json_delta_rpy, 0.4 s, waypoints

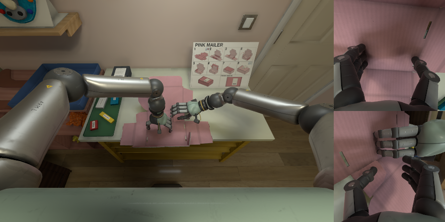R 542 -57 70, -1 83 -56, -1 56 83, 58, tips 0 -38 145, 23 37 146, 0 38 146, -23 37 146. L 489 42 19, 0 -1 -100, -3 100 -1, 106, tips 0 63 145, 23 -61 146, 0 -61 147, -23 -61 146. Base. Head 0 55. Camera 125 -1 710, 57 0 -82, 0 -100 0

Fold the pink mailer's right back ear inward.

{"right": {"position": {"x": -18.9, "y": -24.4, "z": 22.2}, "rotation": {"roll": -6.8, "pitch": -8.2, "yaw": 11.6}, "grip": 0.47, "thumb": {"thumb_x": 0.0, "thumb_y": -0.7, "thumb_z": 0.0}, "index": {"index_x": 0.0, "index_y": 0.1, "index_z": 0.0}, "middle": {"middle_x": 0.0, "middle_y": -0.5, "middle_z": 0.0}, "ring": {"ring_x": 0.0, "ring_y": 0.1, "ring_z": 0.0}}, "left": {"position": {"x": -2.7, "y": 0.8, "z": -11.8}, "rotation": {"roll": 0.0, "pitch": 0.1, "yaw": -0.5}, "grip": 0.73, "thumb": {"thumb_x": 0.0, "thumb_y": -8.1, "thumb_z": 1.1}, "index": {"index_x": 0.0, "index_y": 5.4, "index_z": 1.0}, "middle": {"middle_x": 0.0, "middle_y": 2.5, "middle_z": 1.0}, "ring": {"ring_x": 0.0, "ring_y": 0.2, "ring_z": 0.5}}, "base": {"forward": -0.1, "left": 0.0, "turn_left": 0.0}, "head": {"pan": -0.1, "tilt": 0.0}}
